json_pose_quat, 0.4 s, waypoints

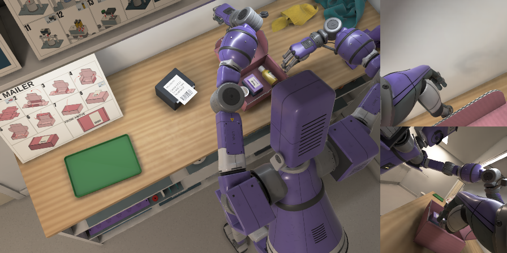R 461 -275 89, -2 56 -83, -3 83 56, 0, tips 16 44 123, 25 51 125, 5 48 125, -10 41 60. L 709 -118 176, 17 2 -99, -98 -13 -17, 49, tips 15 -15 124, 24 -79 126, 6 -79 125, -10 -40 66. Base. Camera -17 425 1367, 32 -18 -93, -47 -89 1
{"right": {"position": [0.461, -0.275, 0.089], "rotation": [0.007, 0.019, -0.956, -0.293], "gripper": 0.000, "thumb": [0.016, 0.044, 0.123], "index": [0.025, 0.051, 0.125], "middle": [0.005, 0.048, 0.125], "ring": [-0.010, 0.041, 0.060]}, "left": {"position": [0.709, -0.118, 0.176], "rotation": [0.063, -0.749, 0.657, -0.057], "gripper": 0.049, "thumb": [0.015, -0.015, 0.124], "index": [0.024, -0.079, 0.126], "middle": [0.006, -0.079, 0.125], "ring": [-0.010, -0.040, 0.066]}, "base": [0.000, 0.000, 0.000]}

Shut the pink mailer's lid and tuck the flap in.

{"right": {"position": [0.461, -0.274, 0.070], "thumb": [0.016, 0.043, 0.123], "index": [0.024, 0.049, 0.125], "middle": [0.005, 0.048, 0.126]}, "left": {"position": [0.699, -0.119, 0.177], "gripper": 0.052, "thumb": [0.015, -0.013, 0.124], "index": [0.024, -0.080, 0.126], "middle": [0.006, -0.080, 0.125], "ring": [-0.010, -0.040, 0.065]}, "base": [0.001, 0.000, 0.000]}
